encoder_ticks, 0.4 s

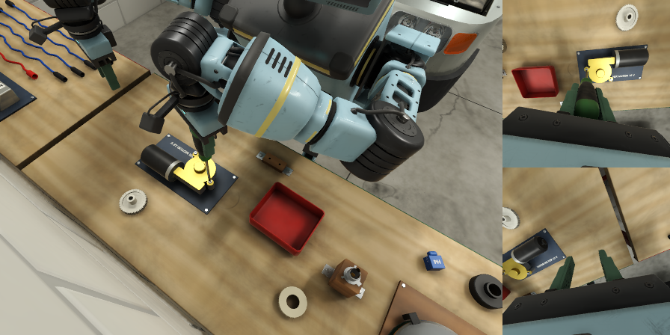R joints 152 58 -97 106 -70 103 -116, 471 -313 1024, 0 -1 -100, -26 -96 1, 46. L joints 139 11 -77 81 104 -108 -124, 503 15 1051, 0 0 -100, -31 -95 0, 29. Torso joints 322. Base. Camera 727 269 1494, -45 -28 -85, -57 82 3
3783,2706,945,3250,1251,3226,734,46,3633,2170,1176,2966,3230,817,638,29,322,0,0,2048

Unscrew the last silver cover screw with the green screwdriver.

3782,2706,944,3250,1250,3225,733,46,3638,2176,1153,2975,3241,838,690,0,322,0,0,2048
